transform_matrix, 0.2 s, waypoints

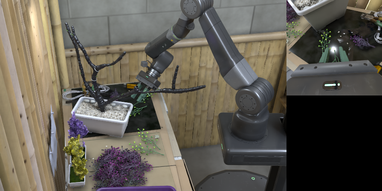R 542 -207 782, 56 52 -64, 68 -73 0, 32. Base. Camera 475 1307 1906, 2 -81 -59, -100 -2 0
matrix: 0.472 0.683 0.558 0.542 0.437 -0.730 0.525 -0.207 0.766 -0.003 -0.643 0.782; gripper: 0.032
base: 0.000 0.000 0.000

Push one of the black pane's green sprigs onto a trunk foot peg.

matrix: 0.472 0.683 0.557 0.542 0.437 -0.730 0.525 -0.206 0.766 -0.004 -0.643 0.779; gripper: 0.014
